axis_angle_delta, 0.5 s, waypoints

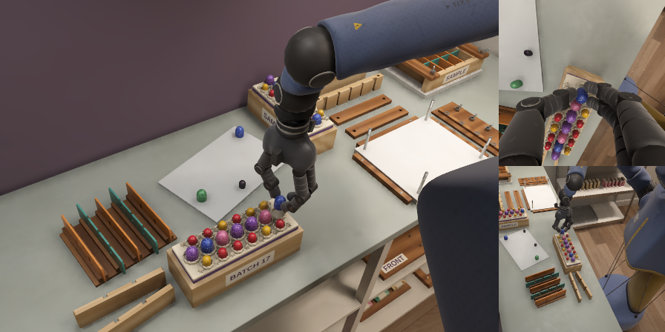R 615 14 142, 0 0 -100, -76 -65 0, 12, tips 0 -19 176, 15 13 177, -15 19 178. Camera -24 235 866, 70 -16 -69, -18 -98 4

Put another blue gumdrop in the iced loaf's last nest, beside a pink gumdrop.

position: -0.1 0.1 -1.5; gripper: 0.0; thumb: 0.0 0.3 -0.1; index: 0.0 0.0 0.0; middle: 0.0 -0.6 -0.2
